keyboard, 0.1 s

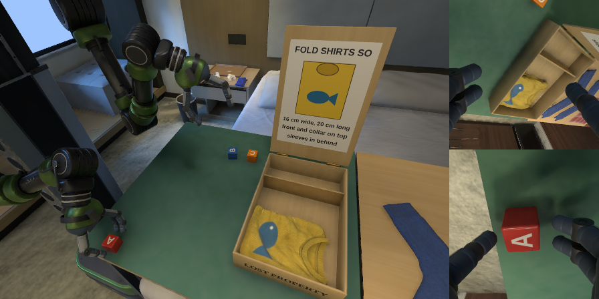R -354 573 297, 22 97 -8, 28 2 96, 55, tips 0 -37 146, 12 35 146, -12 36 146. L -55 333 541, 39 91 -15, 91 -37 18, 84, tips 0 51 145, 12 -50 147, -12 -50 147. Base. Camera 607, -5 66 75, 100 7 0

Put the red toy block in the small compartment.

R> a2 f1 s1 x5 thumb 0 3 -1 index 0 -2 0 middle 0 -2 0
